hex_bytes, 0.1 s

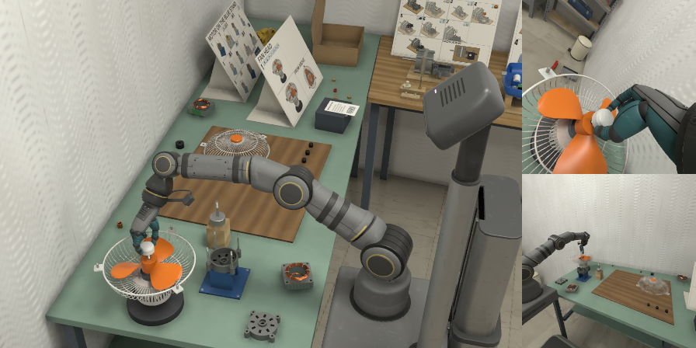R -294 1092 1197, 1 100 0, -67 0 -74, 17, tips 12 19 104, 12 58 105, 5 38 53. Base. Camera 1297, -1 59 81, 100 1 0

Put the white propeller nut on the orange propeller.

8098038167F97F4800FB1800800800800800800800800800800800800
